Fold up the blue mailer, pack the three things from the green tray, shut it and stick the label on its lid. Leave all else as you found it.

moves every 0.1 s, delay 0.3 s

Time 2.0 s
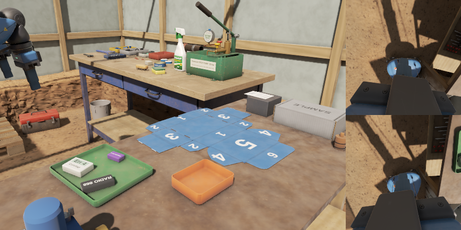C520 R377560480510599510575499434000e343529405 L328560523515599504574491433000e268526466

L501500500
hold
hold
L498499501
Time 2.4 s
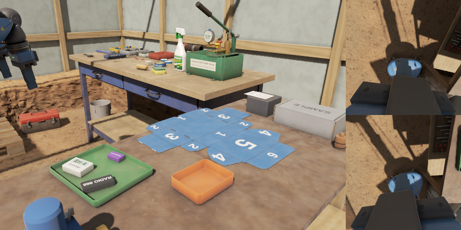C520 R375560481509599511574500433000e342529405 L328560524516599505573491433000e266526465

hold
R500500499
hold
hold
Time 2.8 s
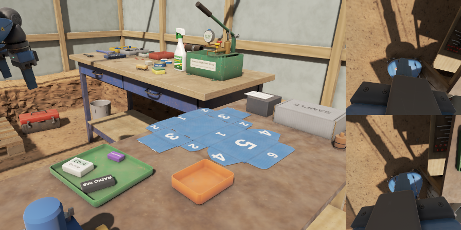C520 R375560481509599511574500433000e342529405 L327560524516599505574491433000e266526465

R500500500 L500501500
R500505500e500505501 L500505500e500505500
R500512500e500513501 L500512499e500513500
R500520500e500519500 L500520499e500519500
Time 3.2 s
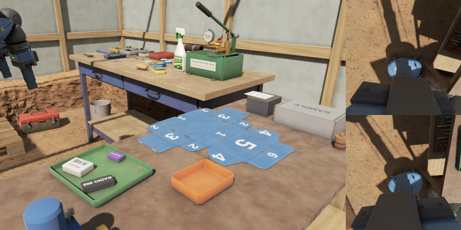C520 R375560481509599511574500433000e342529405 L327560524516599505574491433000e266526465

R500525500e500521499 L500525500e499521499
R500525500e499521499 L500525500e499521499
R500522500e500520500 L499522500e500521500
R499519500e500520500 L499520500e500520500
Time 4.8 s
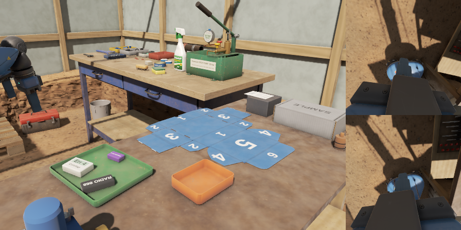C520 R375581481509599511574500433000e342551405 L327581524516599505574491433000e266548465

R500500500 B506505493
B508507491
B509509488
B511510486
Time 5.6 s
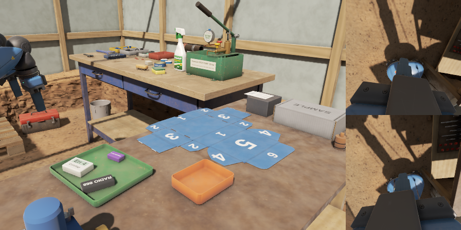C520 R378581483510599510571500430000e342551409 L333581529516599504570491429000e269548472

B520517476
L500500500 B521519474
B523521472
B524522470
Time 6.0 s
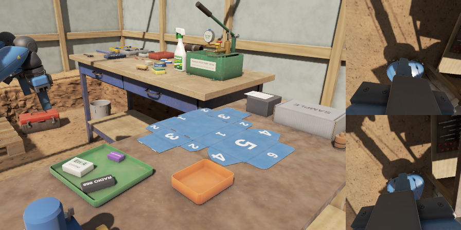C520 R383581487511599510566500425000e341551414 L340581535516599503565491425000e272548482

B526522468
B527523467
B529525465
B530526464
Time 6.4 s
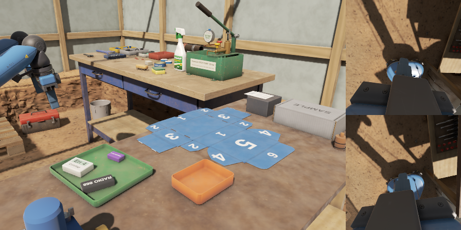C520 R388581490511599509561500420000e341551422 L349581541516599502560491420000e278548495

B532527462
B532528461
B533529459
B535530458
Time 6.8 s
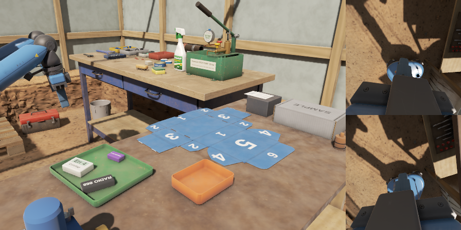C520 R397581495512599507551500414000e342551431 L365581550517599500549491414000e288548511

B536531457
B536531456
B537532455
B538533454
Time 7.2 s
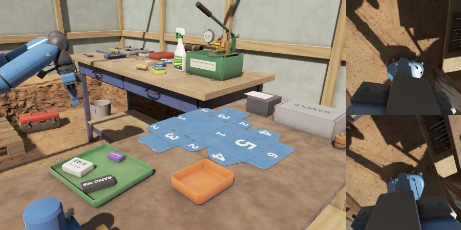C520 R406581498513599506541500409000e345551442 L380581557516599498540491409000e300548528

B539533453
B540533452
B540534452
B540534451
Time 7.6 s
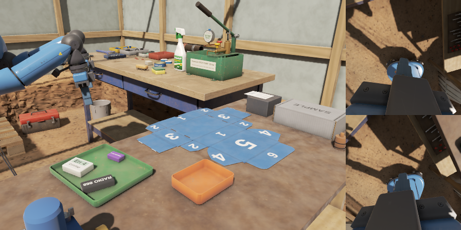C520 R419581501514599504526500403000e349551454 L402581563516599495525491404000e317548545

B541534451
B541535451
B541535450
B541535450
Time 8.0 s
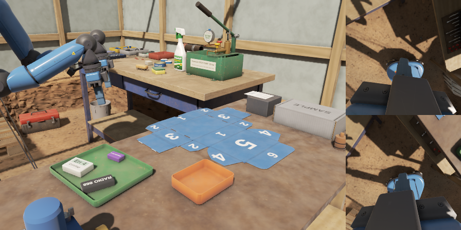C520 R431581501514599502511500401000e355551465 L424581566515599493510491401000e337548560

B541535450
B541535451
B541535451
B541535451
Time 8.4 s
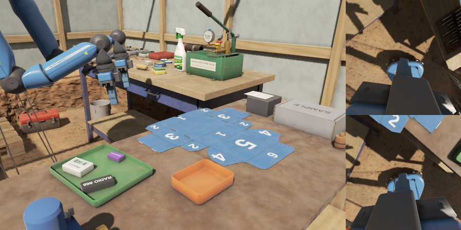C520 R444581500514599499496500400000e363551476 L447581565514599491495491401000e360548573

B540534451
B540534451
B540533452
B539533453
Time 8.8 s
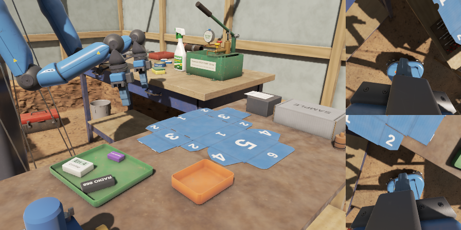C520 R457581497514599497481500402000e373551486 L469581561512599489480491402000e384548582

B538533454
B537532455
B537531456
B535530457
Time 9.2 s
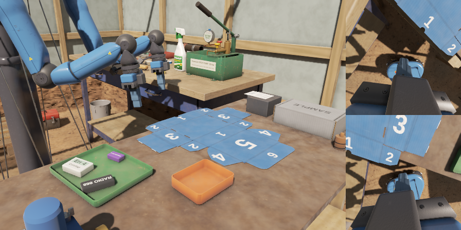C520 R468581493513599495467500406000e384551493 L490581553510599487466491406000e409548587

B534530458
B533529460
B533528461
B532527462
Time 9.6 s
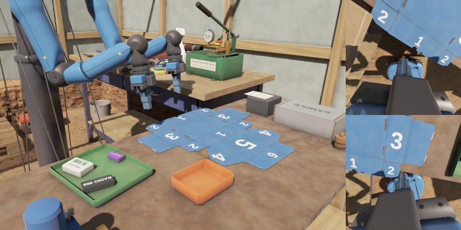C520 R477581488513599494456500410000e394551499 L505581545509599486455491411000e432548588

B530526463
B528525465
B527524467
B526523468
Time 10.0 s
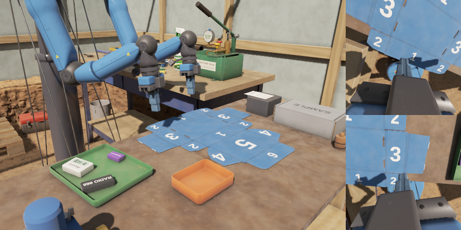C520 R486581481512599492444500417000e405551503 L522581534507599485443491418000e453548587

B524522470
B523520472
B521519474
B520517476
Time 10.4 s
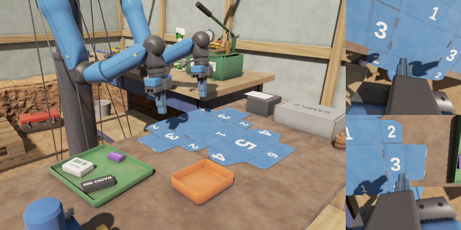C520 R492581475511599491436500423000e414551505 L533581524505599484435491424000e471548583

B518516478
B516514480
B514513482
B513512484
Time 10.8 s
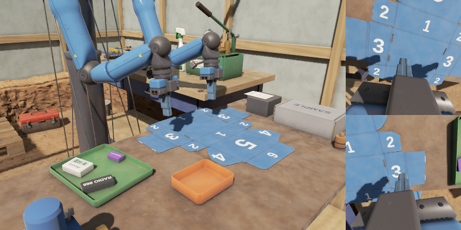C520 R496581470510599490430500429000e421551506 L541582516504599484430491430000e484548580

B511510486
B509508489
B507507491
B506506493
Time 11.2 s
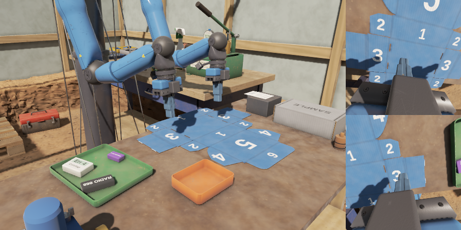C520 R499581466510599490426500432000e426551506 L546581510503599484426491433000e493548576

B504504495
B502502497
hold
hold
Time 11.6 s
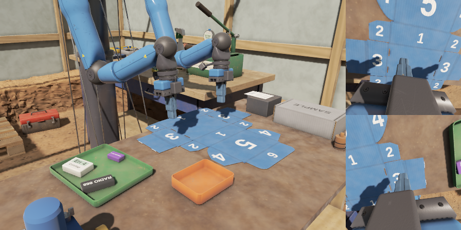C520 R500581464509599489425500434000e429551507 L549581507503599484424491435000e498548574

R502512482502500502500 L504509493501500502500
R506524465505499504500 L509519486502500505500
R508530457506499505500 L511523482502500507500
R508530458506499505500 L511523482502500506500
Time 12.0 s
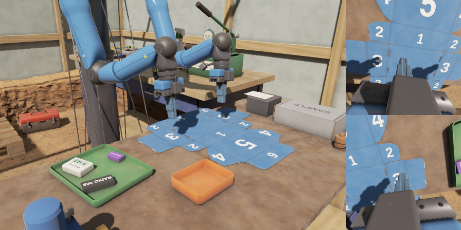C520 R500582463509599490424500435000e429551507 L549582506502599484424491436000e498548574

R506529467504499504500 L510522484502499506500
R504527477502499502500 L508521486501499506500
R502522488 L506519490500500504500
R501516496500500500500 L504518494500500502500
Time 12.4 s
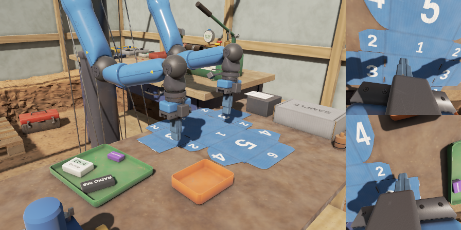C520 R504595446501600499425500434000e438545496 L554592498493599487425486435000e505543567

R501509500 L503515497
L502511498500500500500
L501508499
L500507500
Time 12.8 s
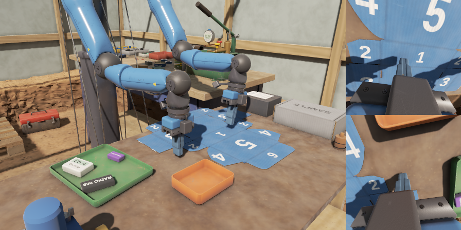C520 R505604441500600500426500433000e442542490 L556600495487598488426483435000e511538561

L499508501
L499508500
L498505497
L497503492
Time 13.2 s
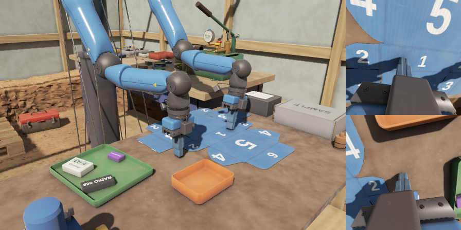C520 R505604441500600500426500433000e442542490 L557605494487598488426483435000e512537560

L495503485
R500501499 L493503481
L492504481
L493503483
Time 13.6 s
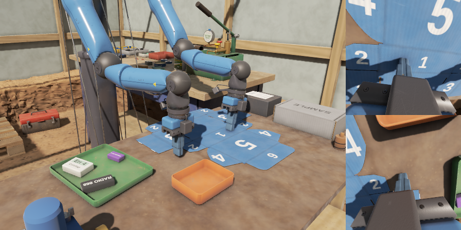C520 R505604441500600500426500433000e442542491 L556606492488599488426483434000e512536559

L495503489
hold
hold
hold
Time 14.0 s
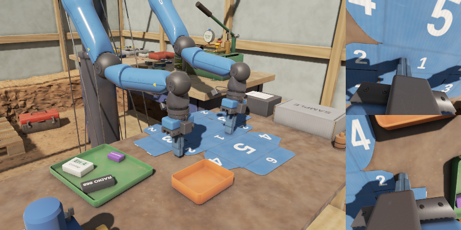C520 R505604441500600500426500433000e442542491 L554606485488599489426483435000e513532554

R502505505500502500500 L499504500
R503510509500503500500 L499505500
R504508509
R506502506
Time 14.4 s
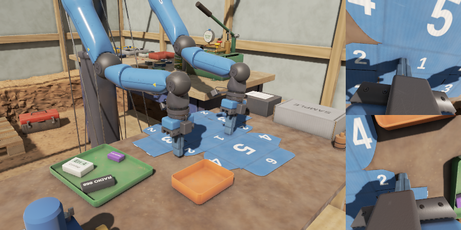C520 R505604441500600500425500434000e442542491 L554606485488599489426483435000e513532553

R505496504
R504491502
R505486503
R507482505
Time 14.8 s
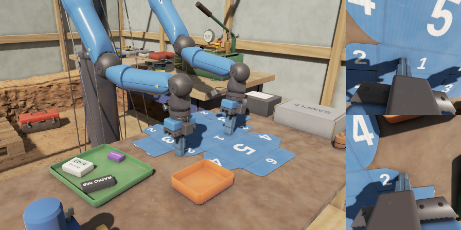C520 R506606445500600499424499435000e442542492 L554606485488599488426483435000e513532553

R510480507
R513480510
R517482513
R520486515
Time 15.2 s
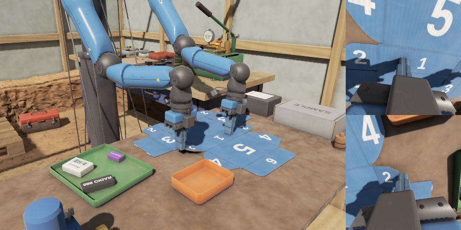C520 R507601445499600499424499435000e443542492 L554606485488599489426483435000e513532553

R522491518
R522494518
R522497518501500499500 L499505500
R523502517502500497500
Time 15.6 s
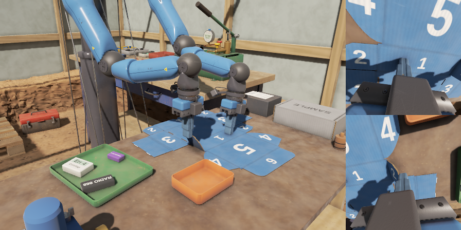C520 R513592450500600499424499435000e446541493 L554606485488599488426483435000e513532553

R521507516504500496500
R520512515505500495500
R518516513505500494500
R515519511505500493500
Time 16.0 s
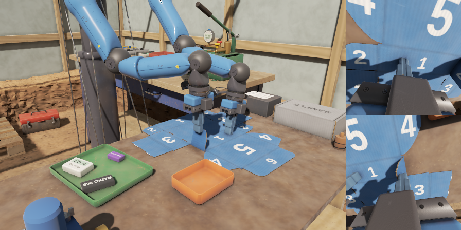C520 R523592459502600502424503435000e451538495 L554606485488599488426483435000e513532553

R511521508504500494500
R507521505503500496500
R504517503502500498500
R502512501 L501502502
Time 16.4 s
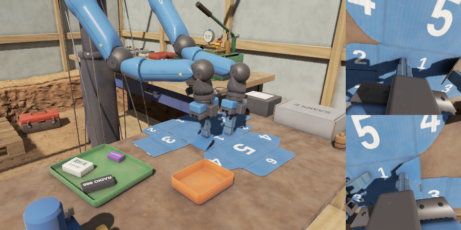C520 R530599465511599509424514436000e453538496 L554606485488599488426483435000e513532553

L512490511502500498500
L525477521505501496500
L535479527505501495500
L541490532505501494500
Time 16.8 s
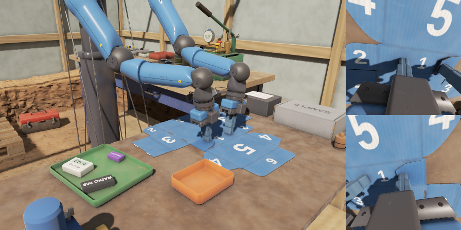C520 R531604466514598511425518436000e453537495 L554605485488599489426484435000e513532553

L542498534505501494500
L540501532505501495500
L531506524
L520511515
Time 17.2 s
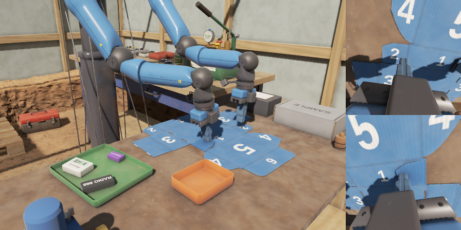C520 R531604466513598511425517436000e453537495 L569598498496600496424495435000e516533558

L511515507501500499500
L505516502
L502510500500500500500
hold
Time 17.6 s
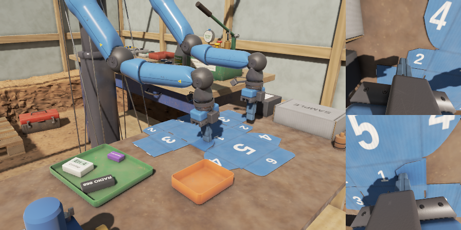C520 R531604466513598511425517436000e453537495 L580600508499600499424499435000e522531560

hold
hold
hold
hold
L501502498
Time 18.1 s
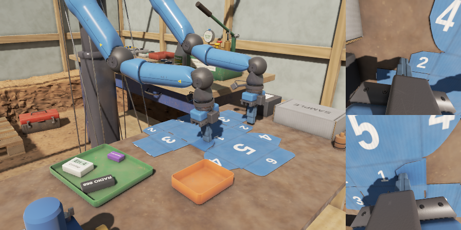C520 R531604466513598511425517436000e453537495 L581604509500600500424500435000e523531560

L501502497
hold
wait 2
L500505499
L499509498
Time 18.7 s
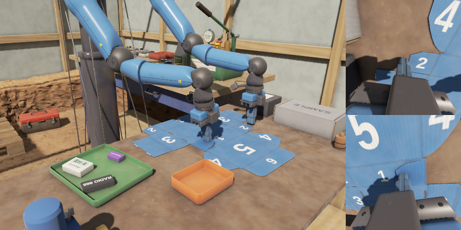C520 R532604466513598511425517436000e453537495 L581605508500600500424500435000e523530560

L497507496
L496502495
L497496496
L497491497
